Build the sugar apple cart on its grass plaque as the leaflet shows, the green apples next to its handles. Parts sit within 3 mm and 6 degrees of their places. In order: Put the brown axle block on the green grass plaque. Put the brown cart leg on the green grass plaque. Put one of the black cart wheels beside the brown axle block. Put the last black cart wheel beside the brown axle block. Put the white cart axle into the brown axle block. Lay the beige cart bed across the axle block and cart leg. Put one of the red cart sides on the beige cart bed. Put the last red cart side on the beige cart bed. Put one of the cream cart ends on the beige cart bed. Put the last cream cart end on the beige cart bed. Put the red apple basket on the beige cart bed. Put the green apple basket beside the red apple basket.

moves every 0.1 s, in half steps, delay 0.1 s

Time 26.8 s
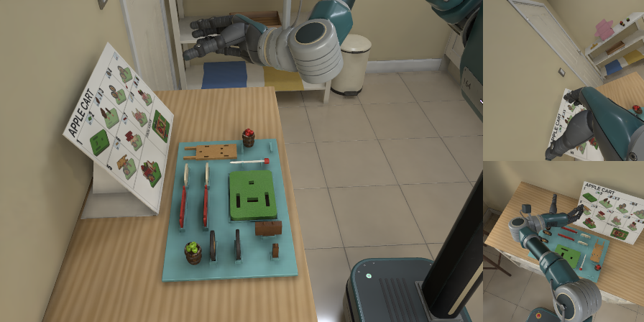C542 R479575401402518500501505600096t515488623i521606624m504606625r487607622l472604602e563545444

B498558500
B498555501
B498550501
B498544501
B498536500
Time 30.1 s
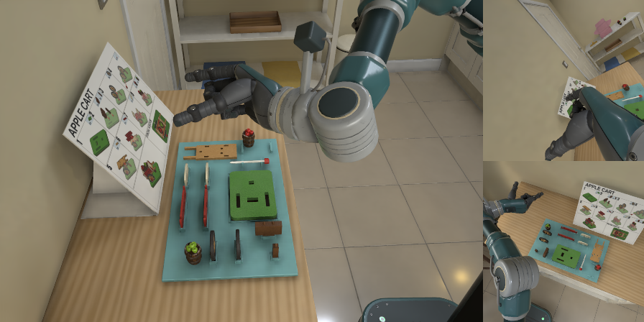C542 R480576364402520499501507600072t515488623i515605624m506544574r490540566l478539560e564546407

R502566489478492474500
R507582485471490466500
R517598475462488458500
R528608465453486451500e472542542
R541610454442486444500e471550549
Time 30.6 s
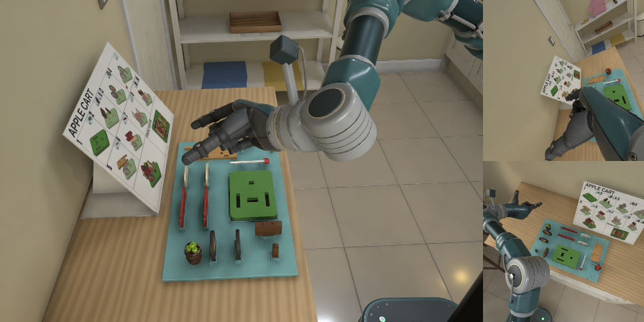C542 R483598359412545483498532595072t515488623i515605624m506544574r490540566l478539560e558554415

R554602443434486441500e469560556
R566586434425488438500e470570564
R575564429416490436500e473576569
R575530429409494435500
R569490437401498435500
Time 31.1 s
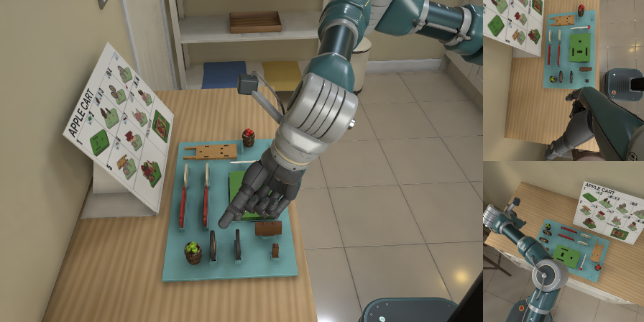C542 R497620344443560444518576563072t515488623i515605624m506544574r490540566l478539560e552567427

R554452453394506436500
R529416481391516437500e504608590
R501388515389524440500e520606593
R473370554388532440500e530604589
R450372592391538437500e542604587
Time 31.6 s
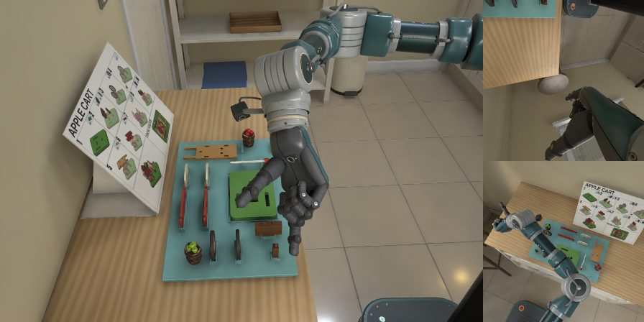C542 R507601335456509411569567473072t515488623i515605624m506544574r490540566l478539560e554597454

R437386620396542435500e548600576
R430412633403544430500e552592564
R430446633409542422500e553588549
R434482625415536416500e551580537
R440518611421532409500
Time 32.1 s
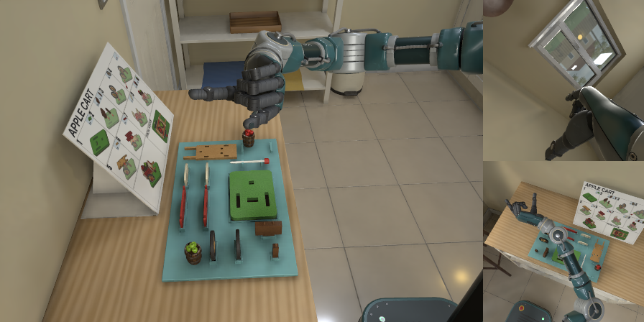C542 R489577368420484442560471425072t515488623i515605624m506544574r490540566l478539560e566618471

R448550593428526405500
R459580576433520401500
R473604561437518399500e542554511
R490620544443516399500e540552505
R508632529450512401500e540548505
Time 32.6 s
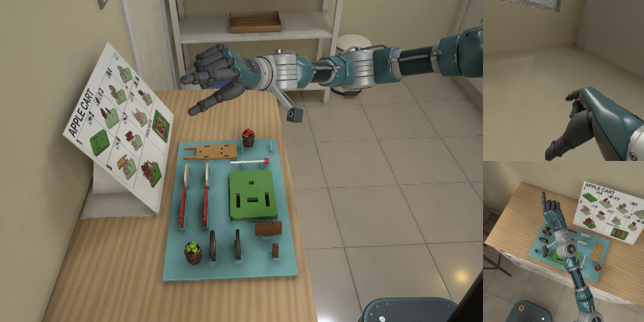C542 R477597390415532457487410459072t515488623i515605624m506544574r490540566l478539560e577632475

R525634517456508405500e538540506
R541630507462506412500e536534506
R553620500468506416500e532528508
R563608497473504423500e531522508
R568594493477502430500e529518509
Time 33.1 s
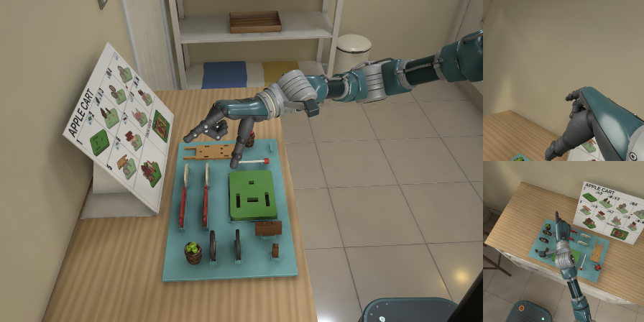C542 R487632393455569443420441491072t515488623i515605624m506544574r490540566l478539560e587641477

R569580490482500436500e525516506
R568566489486498443500e521514505
R562554491490498453500e518510504
R554542491493498462500e515506505
R544530493494498470500e512504504
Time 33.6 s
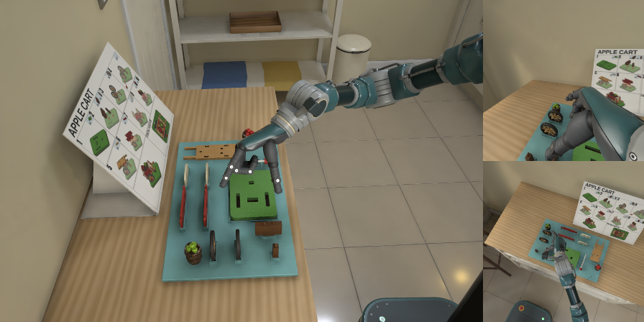C542 R505650391493573432401487496072t515488623i515605624m506544574r490540566l478539560e593645478

R532520495496498478500e507504502
R518510496498498488500
hold
R503500497
hold
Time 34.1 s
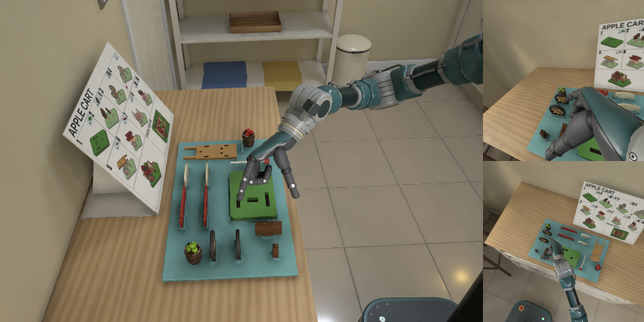C542 R511654391503572430400500495072t515488623i515605624m506544574r490540566l478539560e594646478

hold
hold
hold
hold
R503498497
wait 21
R504506499t500504501i500490502
R504514499t500510502
R504536499501502497500t500503501i500493502m500500499l500500499
R506554498t500508502i500490501m500500497r500501498l501500498
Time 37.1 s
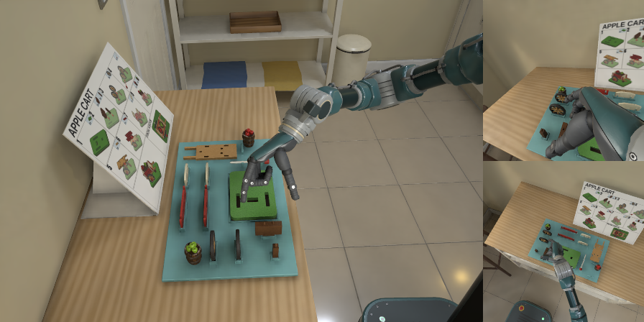C542 R511656391503572430400500495061t515494625i515597626m506544574r490540566l478539560e595647478

R505564496499500498500t500503500i500499500m500499500r499500500l501500500
R505558496t500504501i500498500m500500501
R502544495t500506500i500497500m500500499r500500498l500500499
R502528495t500500499i500503499m500500501r500500501l500499500
R502516495t500500499i500499500m501500500r501500500
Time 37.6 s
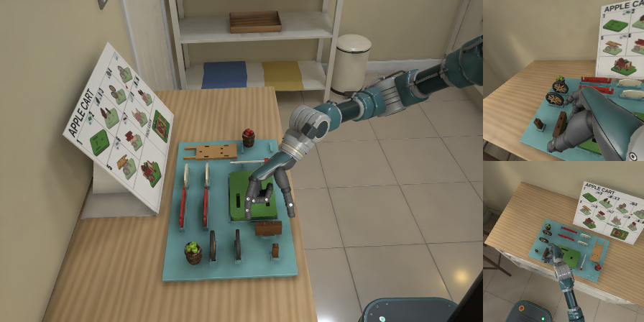C542 R512670390504571430400501495052t515500626i515591626m506544573r490540565l479539559e599650476

R503508497t500497499i500505499m500500501r500500502l500500501
hold
hold
hold
R502512493t500504500i500494500
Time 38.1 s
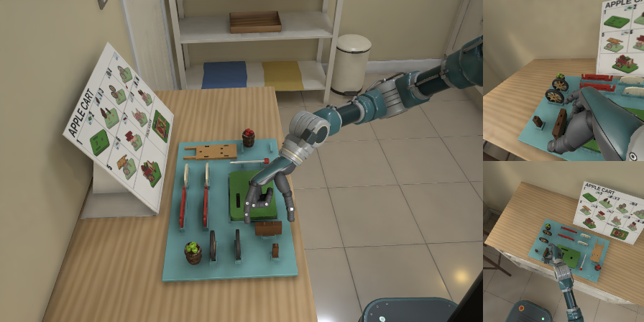C542 R512672390504572430400501495056t515498625i515596625m506543574r490540566l478539560e599651476

R501524491i500494500
R501528491t500504500i500494500
R502520493t500504500i500494500
R502512495i500494500
R503504497t500504500i500494500
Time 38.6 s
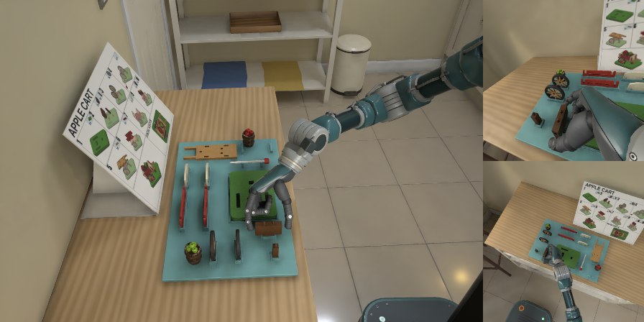C542 R512677388504572430400501495045t516504625i515586625m506543574r490540566l478539560e600653474

Rt500504500i500494500
Ri500495500
Rt500503500i500499500
Rt500503500i500501500
Rt500503500
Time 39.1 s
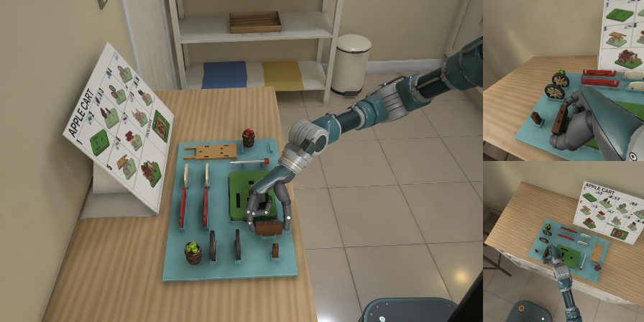C542 R512677388504572430400501496040t516508625i515582625m506543574r490540566l478539560e600653474

Rt500504500
hold
Rt499500500i500498500
Rt500504500i501493500m500500499r500500499l500500499
Rt500508499i501488499m500500497r500500497l501500497
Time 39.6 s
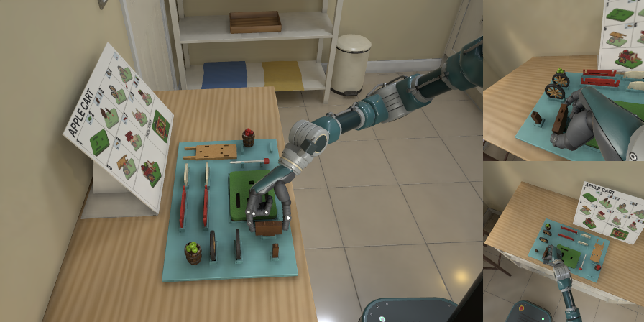C542 R512677388504572430400501495038t515511625i515583625m506543574r490540566l478539560e600653474

Rt501511499i501488499
Rt500512499i500488499m500500497r500500497
Rt500513499m500500497r500500497l501500497
Rm500500497
Rt501512499i501488499m500500497r500500497
R501496497m500500497r500500497l500500498
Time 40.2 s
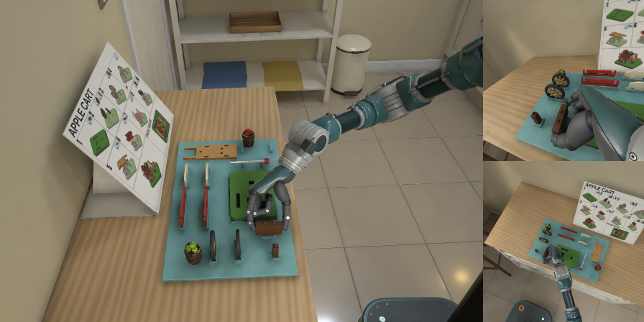C542 R512677388504572430400501496036t515512624i515582625m506544568r490540561l479539555e600653474

R501484497
R500468500m500500497r500501497l500501498
R495460517
R489462536
R480472562m500501498r500501499l500501499
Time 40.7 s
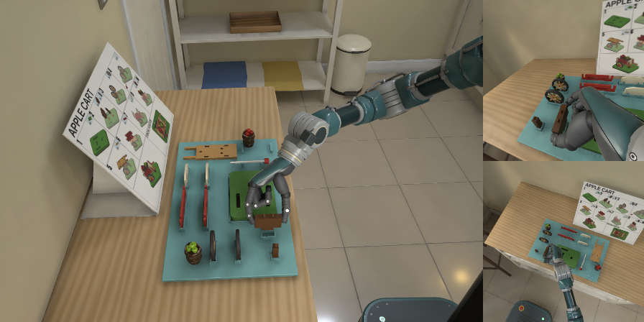C542 R511671391504572430400501496036t515512624i515581625m506544564r490541557l479540552e599651475

R474482581
R471492587
R475504574r499501499l500501499
R484514550
R492516526
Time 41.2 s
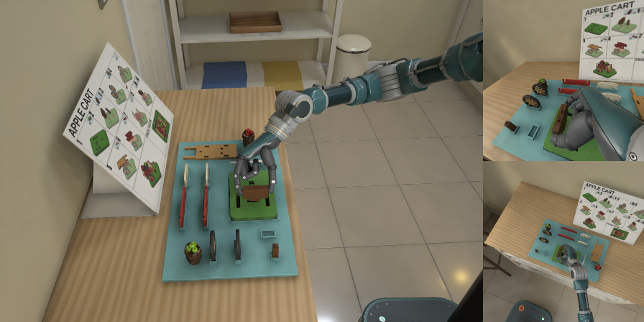C542 R504670411504571430400501495037t515512624i515581625m506545563r490542556l478542551e600643485

R498514511
R499508504
hold
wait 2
R503500497
R504504499501500497500
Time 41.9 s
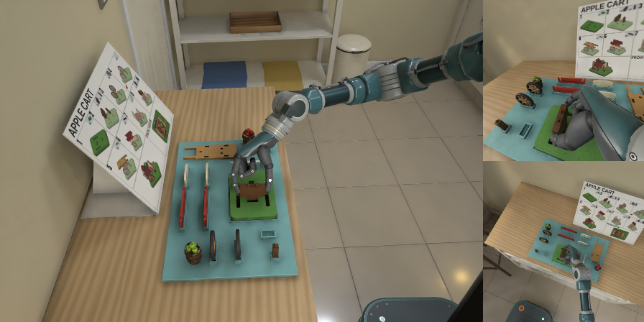C542 R503672413504572430400501495037t515512624i515581625m506545563r490542556l478542551e600643485

R502506499
R502506499499500498500
R502506499
R502508499
R501508497
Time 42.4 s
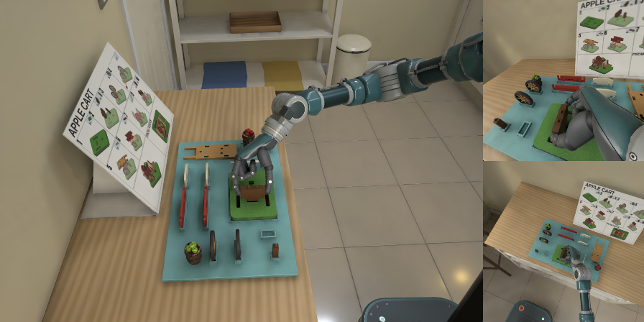C542 R503674413505571430400503495037t515512624i515581625m506545563r490542556l478542551e600644484

R503510497
R502510499
R502508499
R501506497
hold
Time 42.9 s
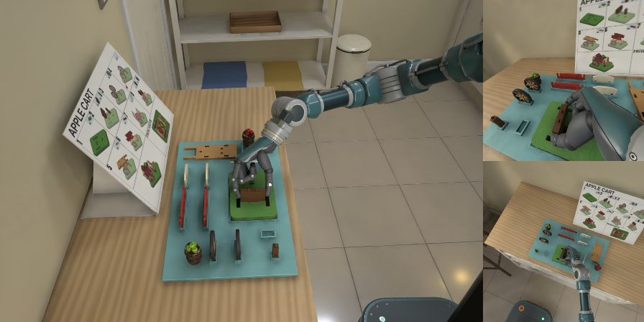C542 R503676413505571430400503495037t516512624i515581625m506545563r490542556l478542551e600645484

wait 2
Rt499506500i500494500
Rt499500500i499500500
Rt500499500i500501500
Rt500499500i500502500
Rt500498500i500502500
Rt500497500i500503500
Rt499492500i500507500m500499504r500500503l500499503
Rt499494500m500498507r500499504
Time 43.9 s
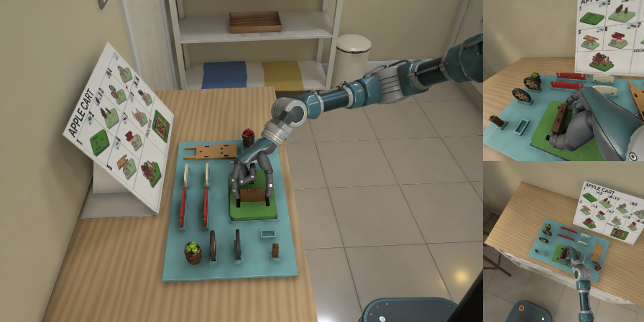C542 R503677413505571430400503495042t516508625i515585625m506545563r490542556l478542551e600645483

Rm500498508r500498508l501498506
Rm500500506l500499503
R502490499m500501505l500500503
R501474497r500500502l500500502
R501468497r500500502
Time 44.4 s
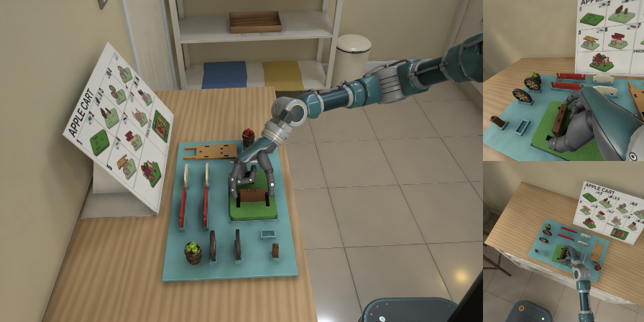C542 R503676413505571430400503495050t515502625i515591625m506543573r490540564l478540557e600645484

hold
Rl501500501
hold
hold
R507488483t500505500i500494500l500499501
R514478463t500510500i500488500
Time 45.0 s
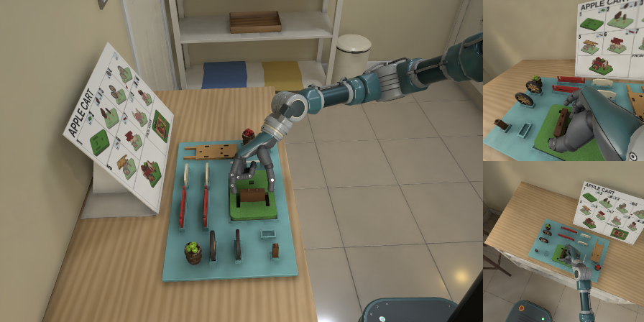C542 R504672412505571430400503495049t515503625i515590625m506544574r490540566l479540559e600643484

R523476433503500501500t500511500i500488500
R529482409t500510500i500488500
R532490393504498501500t500510500i500495500
R533498391504498501500i500495500
R532506398t500501500i501496500
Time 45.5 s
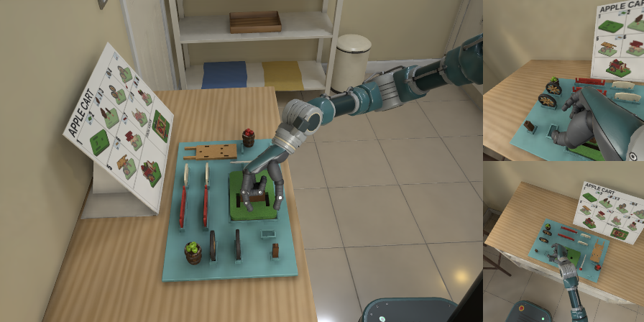C542 R510668390505573432400502495026t515519625i515575625m506544574r490540566l478539559e596649476

R529512409503500501500t500499500i500498500
R522516435t500501500i500498500e492520465
R515516459t500507499i500495499m500500499r500501499l500500499
R508512480t500502500i500499500m500500501r500501500l501500500
R505508490t500501500i500501500m500500501
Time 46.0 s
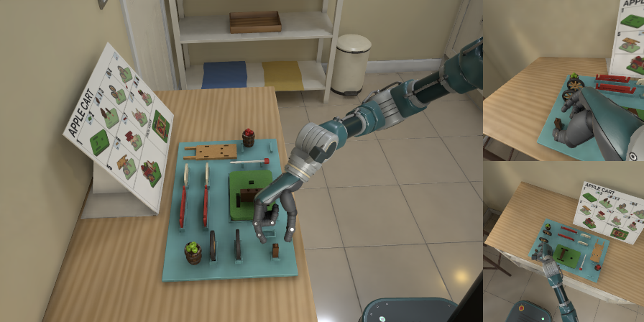C542 R515672375505574433400502495019t515522624i515570625m506543573r490540566l478539559e595654467

R502504495m500500501
hold
hold
hold
R501512496501500502500t500506500i500496500
R499524492
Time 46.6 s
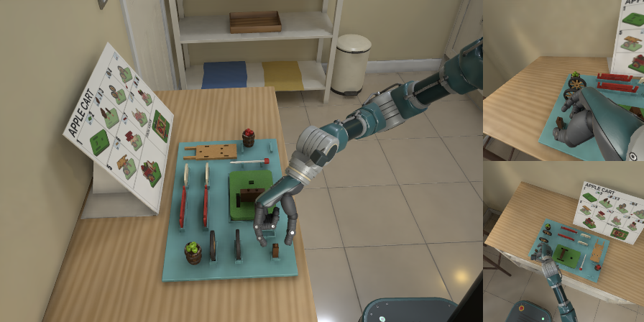C542 R515673375505574433400501495020t515522625i515572625m506543574r490541566l479539559e595655467

R500528489i500496500
R501522491t500505500i500495500
Rt500505500
R503504497i500495500
Rt500504500i500495500
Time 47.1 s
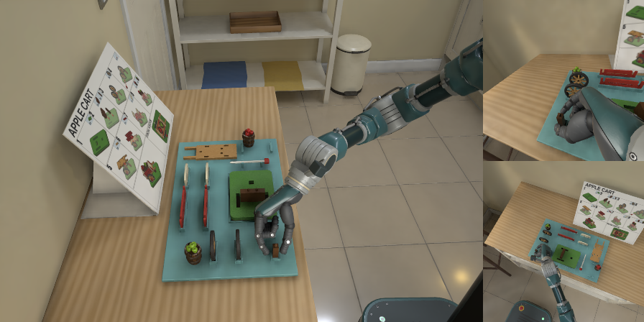C542 R515678373504574433400501495008t515531625i516565625m506543574r490541566l479539559e596657465

Rt500505500i500495500
Rt500505500i500495500
Rt500505500i500495500
Rt500505500i501495500
Rt500504499i501496499
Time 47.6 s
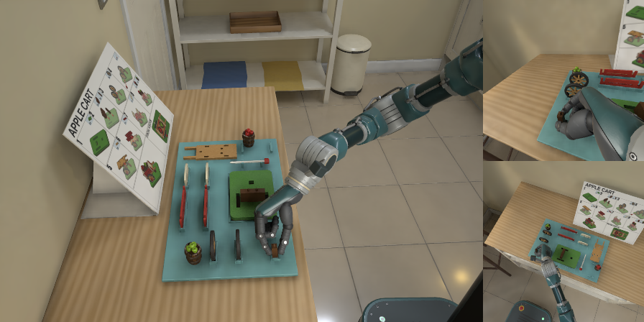C542 R515678373504574433400501495001t515536625i516560626m506543574r490541566l479539559e596657465

Rt500508497i501493497m500500498r500500498l500500498
R502500499t501512495i502489495m500500497r500500497
R502496499m500500497l501500497
R502482499t501512496i502489497m500500497r500500497
R500466500i501489497m500500497r500500497l501500497
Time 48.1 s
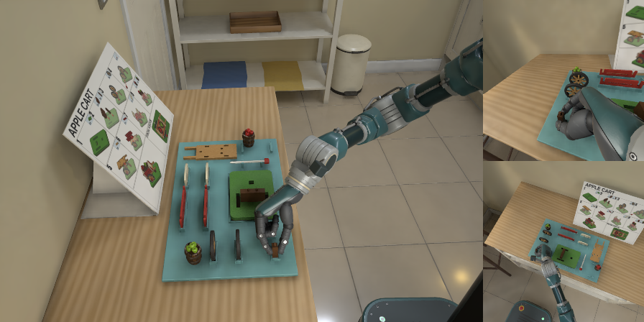C542 R515677373504574433400501495000t515537624i517559625m506544572r490540563l479539557e596657465

R499454509m500500497
R496448525m500500497r500500497l500500498
R490448555m500500497l500500498
R484452580
R479464597m500500497r500501497l500501498
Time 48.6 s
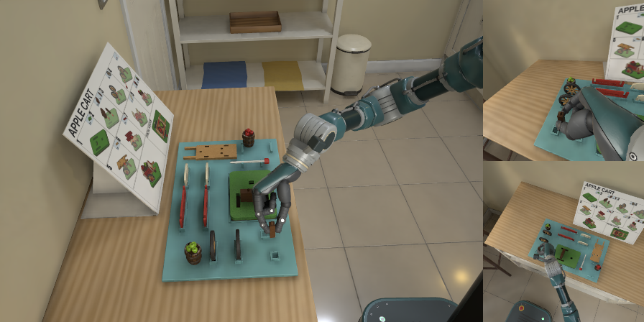C542 R513666381504574433400501495000t515537624i516559626m506544567r490540560l479539553e594652470

R479476603
R480488605
R480496605t502512496m500501498r500501499l500501499
R479508603
R479518601500502500500
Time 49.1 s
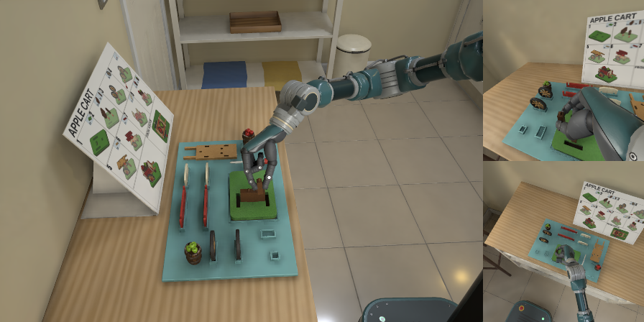C542 R506662411504574433400501495000t515537624i516559626m506545564r490542557l478541551e599640487

R481532590r499501499l500501500
R486540573
R492538543
R497532520
R499520504
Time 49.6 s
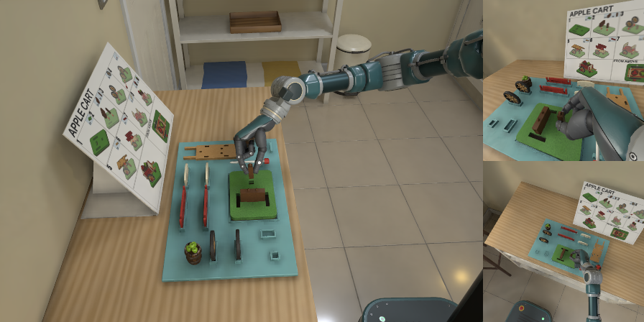C542 R503671428504574433400501495000t515537624i516559626m506545563r490542556l478542551e603639490

R503512501
hold
hold
R501498497
hold
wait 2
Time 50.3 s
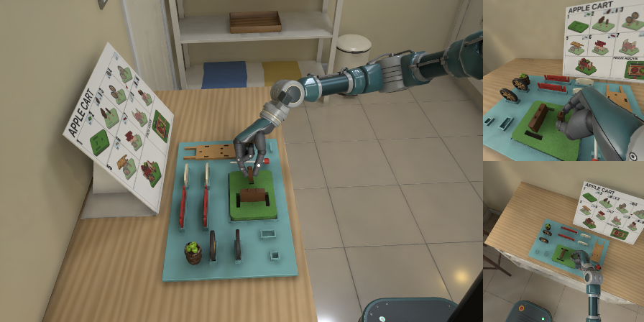C542 R502673428504574433400501496000t515537624i516559626m506545563r490542556l478542551e603640489

R503500497501500502500
R506502498501502504500
R506504498500502506500
R508506497500502506500
R505506496
R503508497
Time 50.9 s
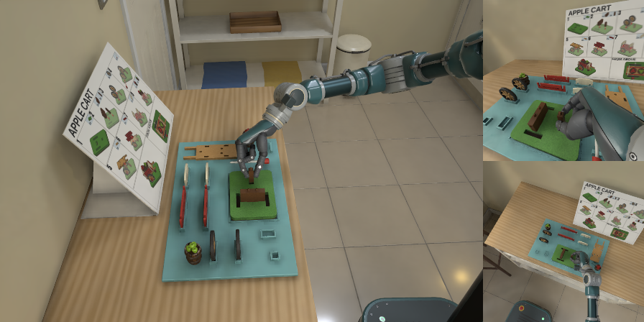C542 R503674428500574433400498497000t515537624i516559626m506545563r490542556l478542551e605641490

R501510497
R503510497
R503508497
R503508497t503511497r500501499
R502508499
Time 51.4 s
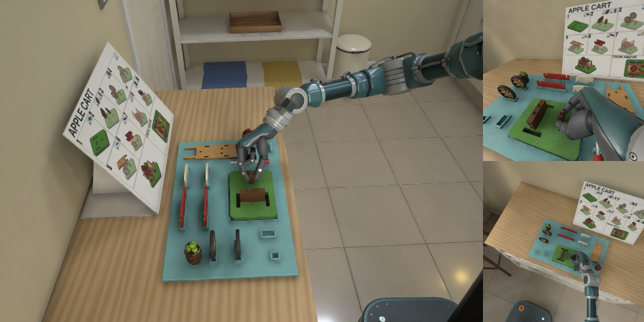C542 R503677428500574433400498497000t515537624i516559626m506545563r490543556l478542551e606642489

R502504499
hold
hold
Rt501506498i501494498
Rt500499500i500499500
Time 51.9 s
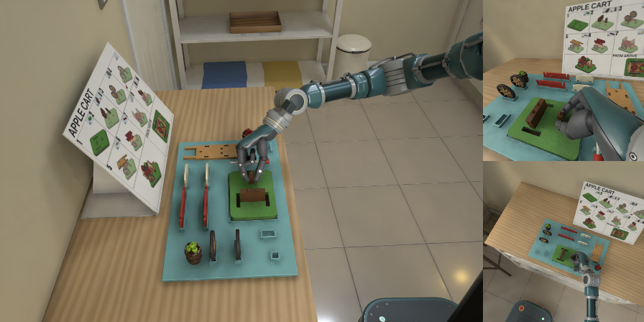C542 R503677428500574433400497497000t516537625i516559626m506545563r490543556l478542551e606642489

Ri500501500
Rt500499500i500502500
Rt500498500i499502500
Rt500497500i499503500
Rt500491500i499508500m500498503r500498504l501498502
Rt500489500i500510500m500498504l500499503
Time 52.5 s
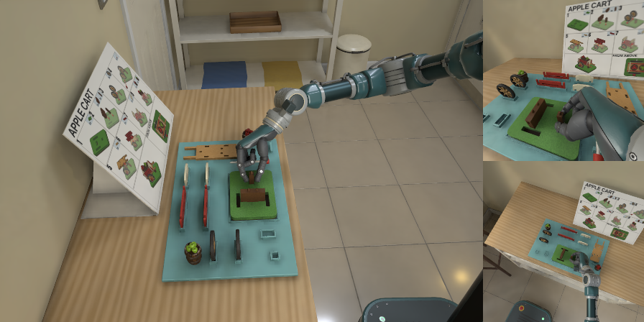C542 R503678428500574433400498497008t516531625i515563626m506544564r490543556l478541551e606642489

Rm500499507r500498507l501498506
Rm500500506
Ri500501500m500501506r500500504l500500503
Rr500500502l500500502
Rm500500502r500500502l500500502
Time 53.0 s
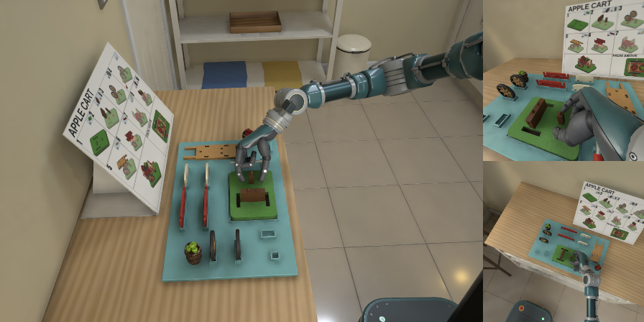C542 R503678428500574433400498497020t516522625i515571626m506544573r490541564l478540558e606642489

Rm500500502
R501492497r500500502
R501480497
R501472497e497484510
R504470499
R502468487
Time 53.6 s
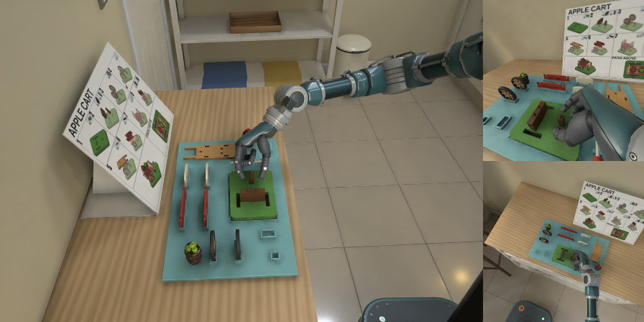C542 R503674428500574433400498497020t516522625i515571626m507543574r490541566l478540559e605640490

R495466468
R489468440
R487472415497500499500
R485476399497500497500
R483478393
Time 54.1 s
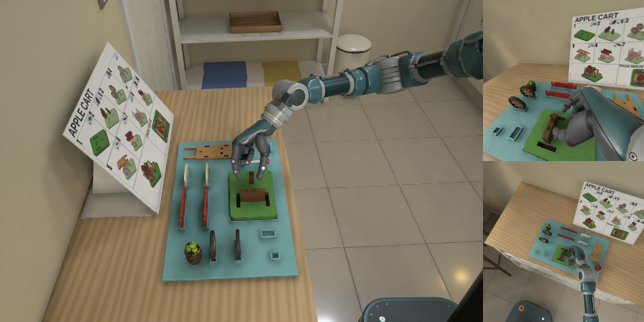C542 R501666415501574432400498497020t516522625i515571626m507543575r490541566l478540559e597642484

R483482392499498498500
R483488392497498499500
R485494397497500497500
R487498405
R490504425
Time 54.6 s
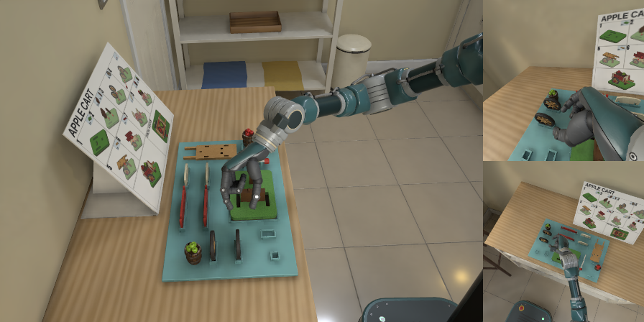C542 R497663390503572431400500496020t516522625i515571626m507543575r490541566l478540559e587646471

R495510449
R499510473
R500506487
R502504493
R502502495
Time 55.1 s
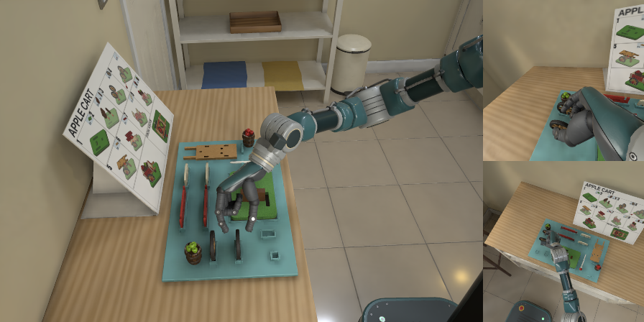C542 R495665378503572431400501496020t516522625i515571626m507543575r490541566l478540559e583648462

hold
hold
hold
R502508495t500506500i500494500
R502518493
R501522491t500506500i500493500
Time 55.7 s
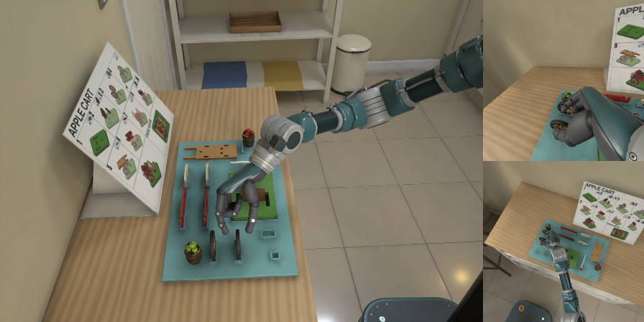C542 R495666377503572431400501496019t516523625i515570626m507543575r490541566l478540559e583649462

R502518493498500501500t499505500i500493500
Rt499505500i500493500
Rt499505500i500493500
Rt500505500i501493500
Rt500505500i501493500
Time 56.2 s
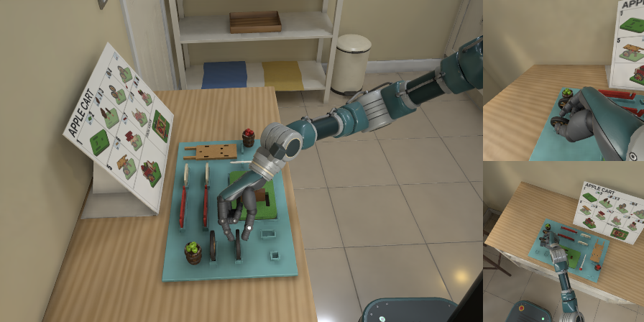C542 R495669376503571430400501496003t515533625i516558626m507543575r490541566l478540559e584650460

Rt500506499i501493499
Rt500502499i500496499
Rt500506498i501493497m500500499r500500499
Rt501509497i502491497m500500497r500500497l501500497
hold
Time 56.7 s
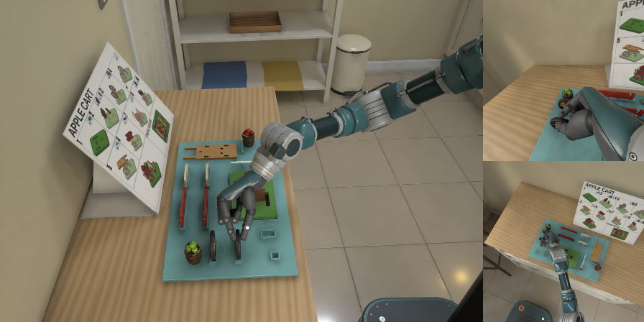C542 R495669376503572430400500496000t515535625i516554626m507544574r490541566l478540559e584650460

Rm500500497r500500497
R504496499m500500497r500500497l500500498
R504482499m500500497l500500498
R503464501m500500497r500500497l500500498
R500450513502500499500m500500497r500500497l500501498
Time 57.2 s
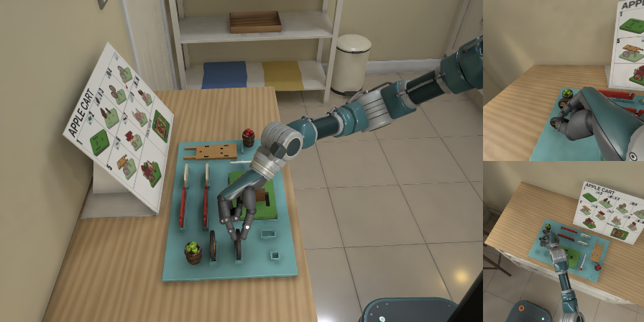C542 R495667377503571430400501496000t515536624i517554626m507544569r490540561l479540555e583649461

R501446527
R502440552500502500500m500500497r500501498l500501498
R500438572e502466554
R502444589
R501454593500502500500t502508498m500501499r500501499
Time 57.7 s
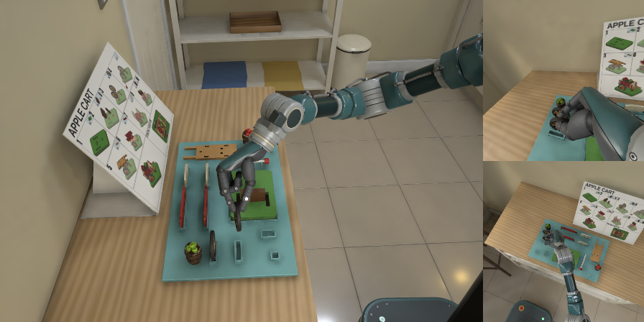C542 R495654387502572430400501498000t515536624i517554626m507544565r490541558l478541552e583644469

R502484595
R500516591500502500500
R501548570
R502566542
R503560516
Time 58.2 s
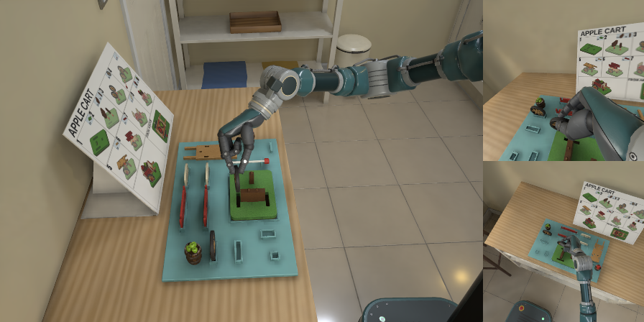C542 R494653410501572430400501499000t515536624i517554626m507545564r490542557l478541552e590640481

R503542501500502500500
R501524497
R502512499
R502504499
hold
